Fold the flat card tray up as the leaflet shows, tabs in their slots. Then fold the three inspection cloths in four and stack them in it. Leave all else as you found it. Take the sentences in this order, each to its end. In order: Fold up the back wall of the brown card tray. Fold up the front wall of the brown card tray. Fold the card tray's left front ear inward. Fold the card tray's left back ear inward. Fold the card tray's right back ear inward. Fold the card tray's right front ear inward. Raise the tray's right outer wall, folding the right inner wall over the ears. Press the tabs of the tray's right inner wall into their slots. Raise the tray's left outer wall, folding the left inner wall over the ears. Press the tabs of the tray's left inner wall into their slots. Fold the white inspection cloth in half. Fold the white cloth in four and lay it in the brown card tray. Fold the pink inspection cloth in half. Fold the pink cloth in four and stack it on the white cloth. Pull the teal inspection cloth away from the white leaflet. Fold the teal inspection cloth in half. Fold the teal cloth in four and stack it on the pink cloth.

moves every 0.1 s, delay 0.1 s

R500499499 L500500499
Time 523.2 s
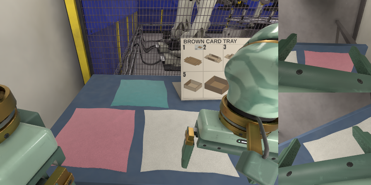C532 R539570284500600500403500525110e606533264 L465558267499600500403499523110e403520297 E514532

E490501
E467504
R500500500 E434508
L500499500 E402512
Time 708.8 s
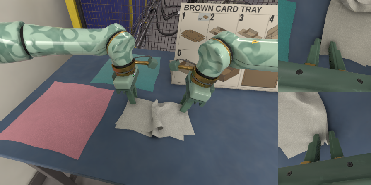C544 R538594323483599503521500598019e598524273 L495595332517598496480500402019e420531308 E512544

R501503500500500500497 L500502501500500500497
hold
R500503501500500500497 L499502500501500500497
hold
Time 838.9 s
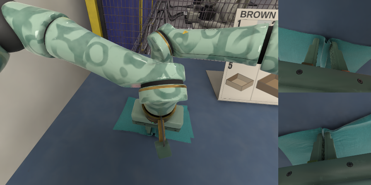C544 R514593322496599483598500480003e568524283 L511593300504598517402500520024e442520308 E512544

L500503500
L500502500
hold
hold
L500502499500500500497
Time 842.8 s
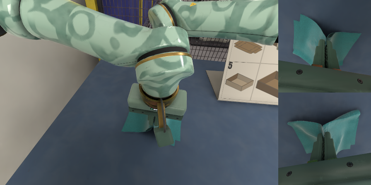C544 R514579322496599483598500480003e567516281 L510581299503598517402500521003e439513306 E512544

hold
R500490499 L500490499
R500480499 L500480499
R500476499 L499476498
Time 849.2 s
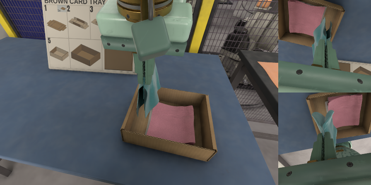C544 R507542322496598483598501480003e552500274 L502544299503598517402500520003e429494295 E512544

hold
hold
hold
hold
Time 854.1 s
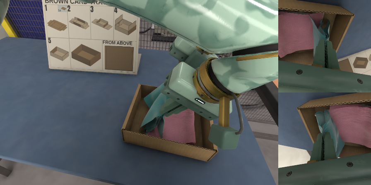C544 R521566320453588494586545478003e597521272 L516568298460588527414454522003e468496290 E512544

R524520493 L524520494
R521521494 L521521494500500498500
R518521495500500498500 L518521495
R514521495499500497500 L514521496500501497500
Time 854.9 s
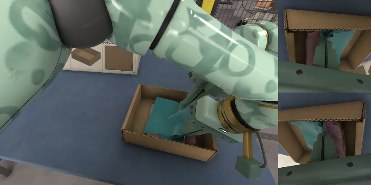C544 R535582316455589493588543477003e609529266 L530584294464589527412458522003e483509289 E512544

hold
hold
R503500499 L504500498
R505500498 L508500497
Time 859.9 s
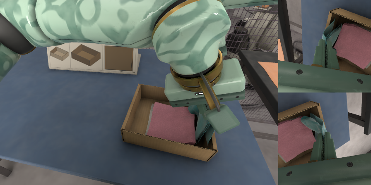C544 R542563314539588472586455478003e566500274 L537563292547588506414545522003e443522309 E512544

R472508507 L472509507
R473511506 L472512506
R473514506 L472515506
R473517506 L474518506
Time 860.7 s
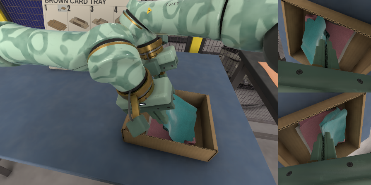C544 R520576320538588472587455478003e546515280 L515577298547588506413545522003e419531307 E512544

R490517502501500502500 L489517502
R495509501 L494509501500500501500
L498503499
L500500499
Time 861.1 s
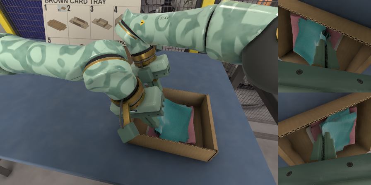C544 R516581321536589473588457478003e543520281 L511583299545589506412543522003e415535307 E512544

hold
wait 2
R500499500500500500524 L500499499500500500524
R499499500
L499499500
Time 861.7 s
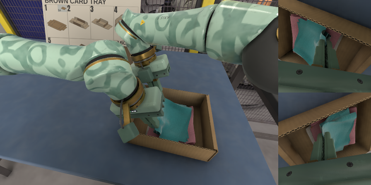C544 R516581321536589473588458478003e543520281 L511583299545589506412542522003e415535307 E512544

hold
R499499499
R498497500 L498497500
R495493501500500502500 L495493500501500502500
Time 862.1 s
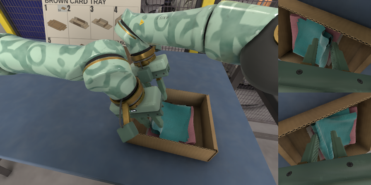C544 R516581321536589473588458478027e542520281 L511583299545589506412542522027e415535307 E512544

R492488501501500504500e502499500 L492488501502500504500
R492483501502500508500 L492482501502500508500
R494479501503500512500 L494477501503500512500
R498477500504500514500 L498476500504500514500
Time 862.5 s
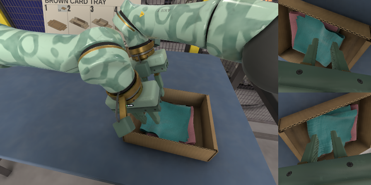C544 R513576322530592474590464477027e544519281 L508578300539592508410536523027e415529306 E512544

R502479498503501513500 L503478498503500513500
R506481498503500512500 L506480498503500512500
R507482498503500512500 L507480498503500511500
R505485498502500509500 L506484497502499508500
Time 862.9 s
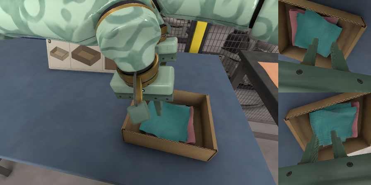C544 R513567321512597479596483476027e557513281 L508569300520597513404517524027e426516306 E512544

R502493498 L503493498501499504500
hold
hold
hold
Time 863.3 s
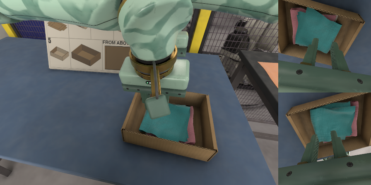C544 R515563321504598481597491476027e564512280 L510565299512598515403509524027e432510304 E512544

hold
R513494496500500502540 L488494499501501501540
R526488492501500503540 L476488497501501502540
R532485490501501503540 L472485496500500502540
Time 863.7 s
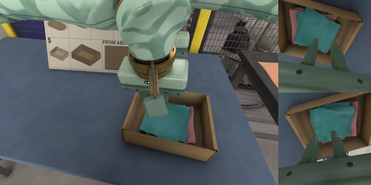C544 R517563320503598481597492476027e567511279 L508564299512598515403508525035e430509304 E512544

R531486490501500503540 L472486496500500502540
R531487490500500503540 L472487496500500502540
R531487490500500503515 L472487496501500502511
R531488487501499502500 L472488497500500502500
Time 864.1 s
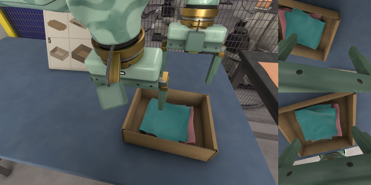C544 R531557316498599483597497475107e582508274 L495558298510598516403506525108e419506300 E512544

R531490484502499500500 L472490498499499502500
R531491483502499499500 L471491498499498502500
R531492482501499499500 L472491498
R531491482501499500500 L472492498500499502500
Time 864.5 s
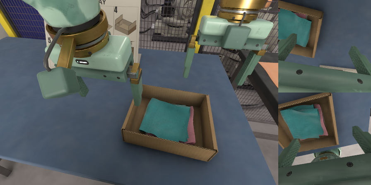C544 R545552310497599486597500476110e596505266 L483553297507599515403504524110e407505295 E512544

R531491482502498500500 L472492498499498502500
R531491483502498499500 L472491498499498502500
R530492483502499499500 L472491498499498502500
R530491483502499499500 L472492499
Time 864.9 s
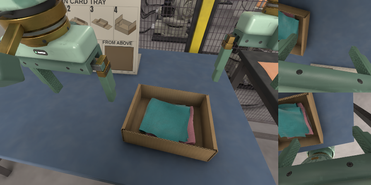C544 R559549303498599489598500479110e608504255 L470550296505599515402502522110e396506288 E512544

R529492484 L474493499499499502500
R518495490500499500500 L484495499
R506498496500499500500 L495498499
hold
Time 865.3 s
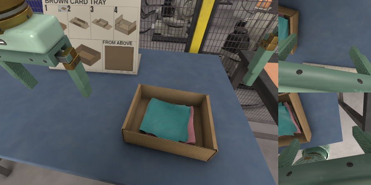C544 R570546297498600491598500480110e616504246 L460547296503599513402501520110e389508283 E512544

hold
hold
hold
hold
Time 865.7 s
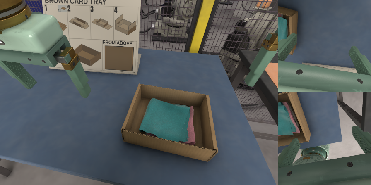C544 R570546297498600491598500480110e616504246 L460547296503599513402500520110e389508282 E512544

hold
hold
hold
hold
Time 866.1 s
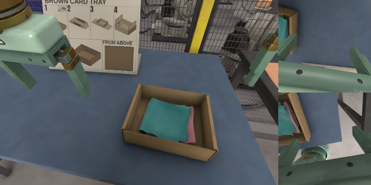C544 R570546297498600491598500480110e616504246 L460547296503599513402500520110e389508282 E512544

hold
hold
hold
hold
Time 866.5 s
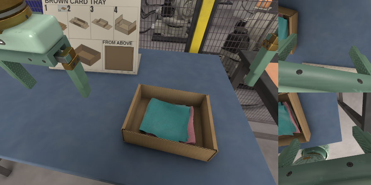C544 R570546297498600491598500480110e616504246 L460547296503599513402500520110e389508282 E512544

done
